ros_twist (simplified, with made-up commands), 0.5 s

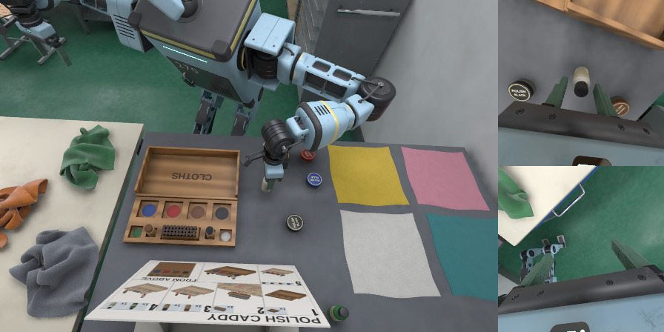R 323 -468 204, 0 0 -100, 0 -100 0, 110. L 344 400 71, 1 1 -100, -87 -50 -1, 49. Base. Camera 752 496 770, -50 -21 -84, -45 89 4

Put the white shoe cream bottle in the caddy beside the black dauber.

right_twist: {linear: {x: 0.000, y: 0.000, z: 0.000}, angular: {x: 0.00, y: 0.00, z: 0.00}}
right_gripper: {position: 0.110}
left_twist: {linear: {x: 0.001, y: -0.001, z: -0.039}, angular: {x: 0.00, y: 0.00, z: 0.00}}
left_gripper: {position: 0.049}
cmd_vel: {linear: {x: 0.000, y: 0.000}, angular: {z: 0.000}}
